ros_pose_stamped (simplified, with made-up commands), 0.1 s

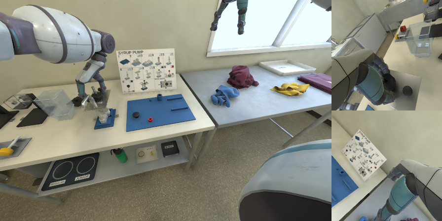R 601 -621 411, 0 0 -100, 100 0 0, 119, tips 21 -14 152, 30 130 154, 6 130 155. L 822 -1 146, 0 -1 -100, 43 -90 0, 55, tips 22 -20 153, 34 -95 155, 8 -95 155. Base. Camera 221 -45 479, 62 -40 -68, -54 -84 0
right_pose: {position: {x: 0.6015, y: -0.6208, z: 0.4106}, orientation: {x: -0.707, y: -0.707, z: 0.002, w: 0.000}}
right_gripper: {position: 0.1190}
right_thumb: {thumb_x: 0.0213, thumb_y: -0.0136, thumb_z: 0.1519}
right_index: {index_x: 0.0300, index_y: 0.1296, index_z: 0.1536}
right_middle: {middle_x: 0.0057, middle_y: 0.1303, middle_z: 0.1545}
left_pose: {position: {x: 0.8218, y: -0.0008, z: 0.1460}, orientation: {x: 0.975, y: 0.221, z: -0.001, w: 0.002}}
left_gripper: {position: 0.0546}
left_thumb: {thumb_x: 0.0217, thumb_y: -0.0201, thumb_z: 0.1532}
left_index: {index_x: 0.0338, index_y: -0.0952, index_z: 0.1546}
left_middle: {middle_x: 0.0085, middle_y: -0.0949, middle_z: 0.1545}
base: {forward: 0.0000, left: 0.0000, turn_left: 0.000}

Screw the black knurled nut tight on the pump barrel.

right_pose: {position: {x: 0.6005, y: -0.6204, z: 0.4111}, orientation: {x: -0.707, y: -0.707, z: 0.001, w: 0.000}}
right_thumb: {thumb_x: 0.0212, thumb_y: -0.0135, thumb_z: 0.1519}
left_pose: {position: {x: 0.8210, y: -0.0010, z: 0.1469}, orientation: {x: 0.971, y: 0.239, z: -0.003, w: 0.000}}
left_gripper: {position: 0.0544}
left_thumb: {thumb_x: 0.0214, thumb_y: -0.0202, thumb_z: 0.1532}
left_index: {index_x: 0.0333, index_y: -0.0954, index_z: 0.1546}
left_middle: {middle_x: 0.0085, middle_y: -0.0946, middle_z: 0.1544}
base: {forward: 0.0001, left: 0.0001, turn_left: 0.000}
